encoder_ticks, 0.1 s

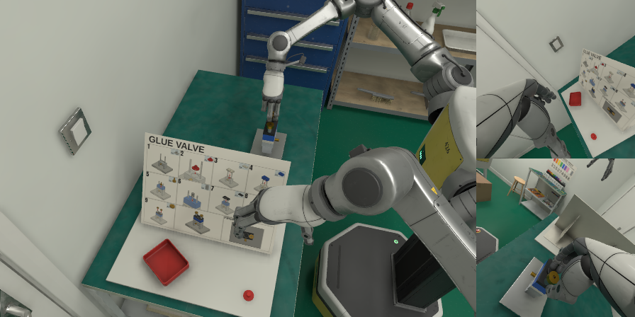R joints 105 65 -118 90 -22 50 97, 606 -165 161, 0 0 -100, -4 100 0, 32, tips 15 27 134, 26 75 135, 7 75 135, -11 44 71. L joints 127 104 -94 119 99 -78 42, 528 422 413, 0 0 -100, -100 0 0, 104, tips 9 10 133, 25 -112 135, 7 -113 135, -11 -113 131. Torso joints 641. Base. Camera 537 730 963, 13 -63 -77, -97 -23 2
3240,2784,703,3077,1793,2614,3148,32,15,27,134,26,75,135,7,75,135,-11,44,71,3493,3226,981,3406,3176,1158,2527,104,9,10,133,25,-112,135,7,-113,135,-11,-113,131,641,0,0,2048

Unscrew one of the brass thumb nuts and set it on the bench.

3239,2785,704,3079,1793,2613,3147,32,15,27,134,26,75,135,7,74,135,-11,44,70,3494,3227,981,3407,3176,1157,2527,104,9,10,133,25,-112,135,7,-113,135,-11,-113,131,641,0,0,2048
